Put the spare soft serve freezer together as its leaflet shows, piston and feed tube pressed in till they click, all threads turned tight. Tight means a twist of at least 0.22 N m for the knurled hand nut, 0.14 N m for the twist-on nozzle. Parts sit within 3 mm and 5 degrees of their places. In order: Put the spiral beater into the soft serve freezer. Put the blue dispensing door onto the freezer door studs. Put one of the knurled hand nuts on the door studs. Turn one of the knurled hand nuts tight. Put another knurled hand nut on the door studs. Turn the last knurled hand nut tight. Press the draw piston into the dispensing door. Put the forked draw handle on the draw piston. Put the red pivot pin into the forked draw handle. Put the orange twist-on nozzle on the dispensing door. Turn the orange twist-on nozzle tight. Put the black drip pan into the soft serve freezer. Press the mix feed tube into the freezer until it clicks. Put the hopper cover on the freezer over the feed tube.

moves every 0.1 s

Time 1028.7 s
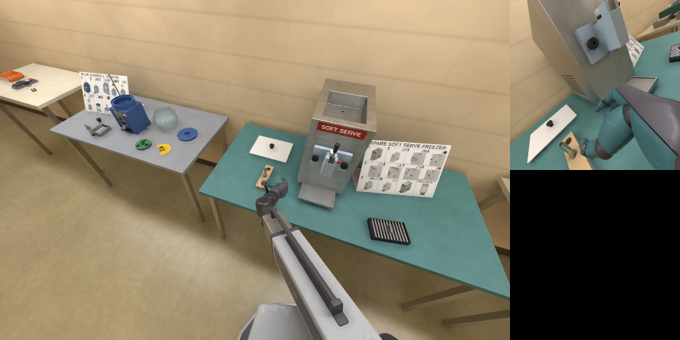C549 R529706409482544588598502519033t515512622i515583623m506536587r491531578l482532571e517674337 E521548

R522537482483506493500
R523539480482505495500
R523539479483504497500
R519533482485503499500
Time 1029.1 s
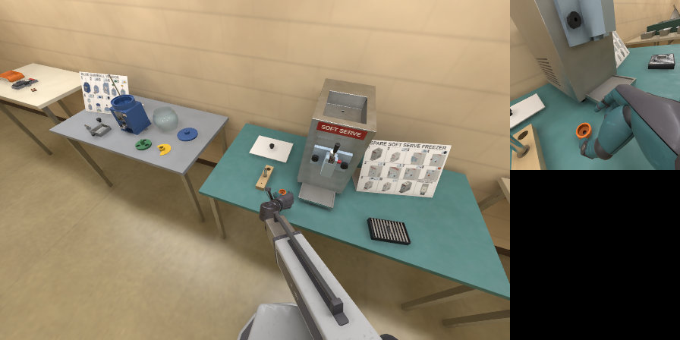C549 R537720402491562578599499513033t515512622i515583623m506536587r491531578l482532571e521680336 E521548

R515525486488502500500
R509513492
hold
hold
R501500501
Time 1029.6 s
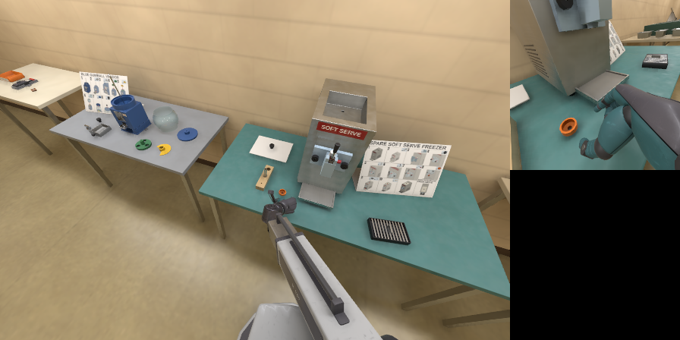C549 R541728397492570571599500511033t515512622i515583623m506536587r491531578l482532571e523682335 E521548

hold
hold
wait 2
R500506511t500501500i500499500
R499512522499500500500
